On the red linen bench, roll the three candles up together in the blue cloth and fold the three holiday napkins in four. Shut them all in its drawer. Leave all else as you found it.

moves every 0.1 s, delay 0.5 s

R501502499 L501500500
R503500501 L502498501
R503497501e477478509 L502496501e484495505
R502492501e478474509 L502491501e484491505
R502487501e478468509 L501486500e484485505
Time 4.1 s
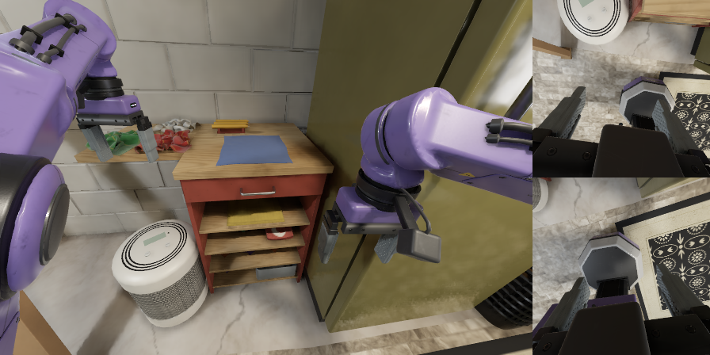C532 R538569298500600500600500502094e619536262 L423547343499600500600501501094e460519269 E499532

R502482500e478463509 L501481500e484480505
R502477500e477458509 L501476501e483476505
R503473500e477455508 L502471501e482473505
R503469501e476453507 L502467501e479472506
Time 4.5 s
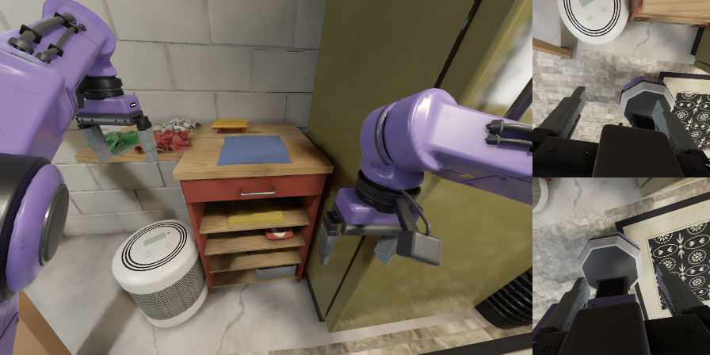C532 R538569298500600500600500502094e619536262 L423547343500600500600500501094e460519269 E499532

R503469501e475453508 L502468501e479472506
R502471501e476454509 L502470501e481473505
R502474501e476455509 L502473501e482473505
R503475501e476455509 L502474501e482474505
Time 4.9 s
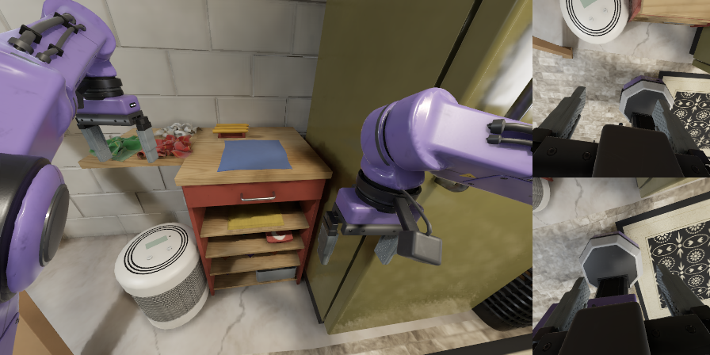C532 R538569298500600500600500502094e619537262 L423546343499600500600501501094e460520269 E499532

R503476501e476456509 L502475501e483474505
R503475500e476455509 L501474501e482474506
R502475501e476455510 L501474501e483474506
R503474501e476455510 L502473501e481473506
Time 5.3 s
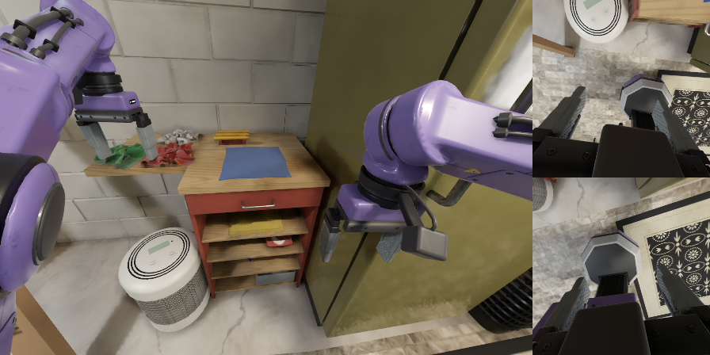C532 R539567298500600500600500502094e620537261 L423545343499600500600501501094e460520269 E499532

R503475501e476455510 L502473501e482473505
R503475501e476455510 L502474501e482473505
R503474500e475454510 L502473501e481473506
R503475501e475454510 L502473501e481473506
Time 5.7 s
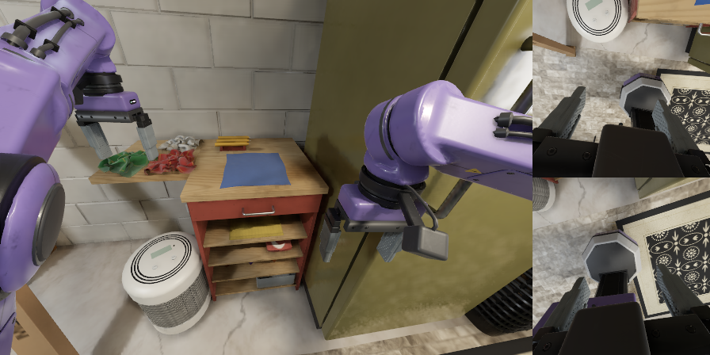C532 R539567298500600500600500502094e620537261 L423545342499600500600501501094e460520269 E499532

R503475501e475454510 L502473501e482473506
R503475501e475454510 L502473501e481473506
R503475501e474454511 L502474501e482474506
R503474501e474454511 L502473502e480474506
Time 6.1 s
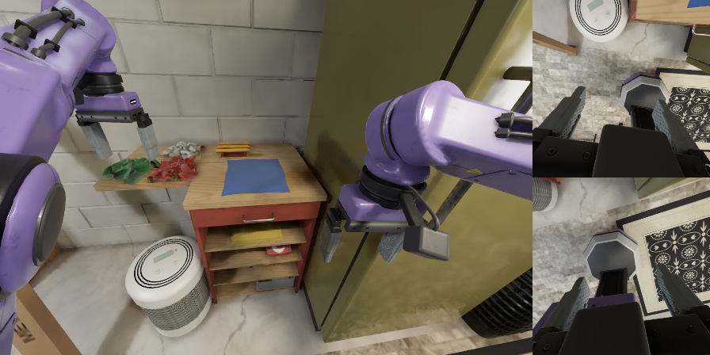C532 R539567298500600500600500502094e620537261 L424545342499600500600501501094e461520269 E499532

R503475501e474454511 L502474501e481474506
R503475501e474454511 L502474501e480474506
R503475501e474454511 L502474501e480474506
R503475501e474454511 L502474501e480474506
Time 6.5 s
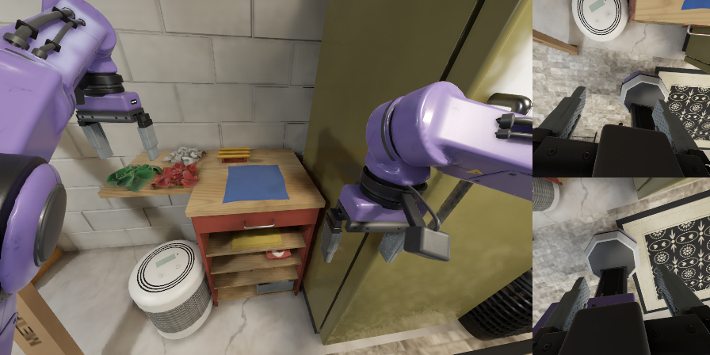C532 R539567298500600500600500502094e621537261 L424545342499600500600501501094e461520269 E499532

R503475501e474454511 L502474501e481474506
R503476501e473453511 L502474501e481474506
R503475501e473453511 L502473502e480473506
R503473501e473452511 L502473502e479473506
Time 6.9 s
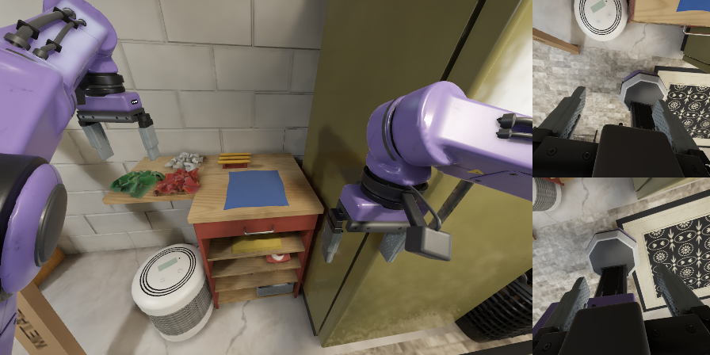C532 R540567298500600500600500502094e621536261 L424545342499600500600501501094e462519269 E499532

R503474501e473452512 L502473501e480473506
R503475501e473453512 L502475501e481473506
R503479501e474454513 L502478501e483473506
R504483501e474458513 L503482501e483477506
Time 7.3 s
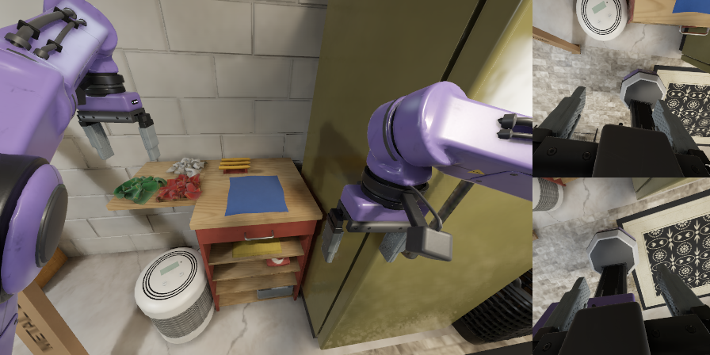C532 R540567298500600500600500502094e622537261 L424545342499600500600501501094e462520269 E499532

R504488501e474464513 L503487501e482483506
L502492501
hold
hold
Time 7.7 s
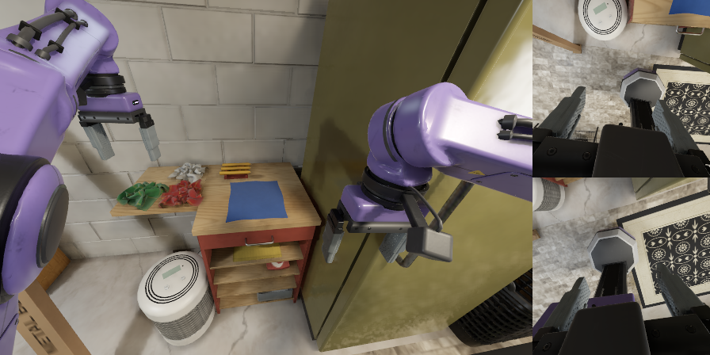C532 R540568298500600500600500502094e622537261 L425546342499600500600501501094e463519269 E499532

L502499502
hold
hold
hold
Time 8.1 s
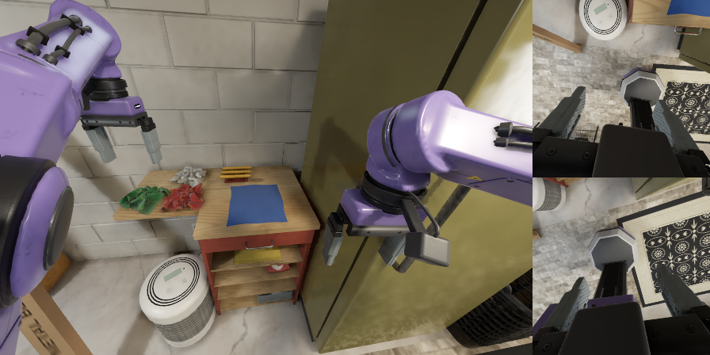C532 R540569298500600500600500502094e623537261 L425547342499600500600501501094e464519269 E499532

R503501501
R501503502500498500500 L502499501
R498507502499494500500e468474513
R495512503498490500500e465471513
R492517504498486500500e461469512
R489522505498483500500e458468512
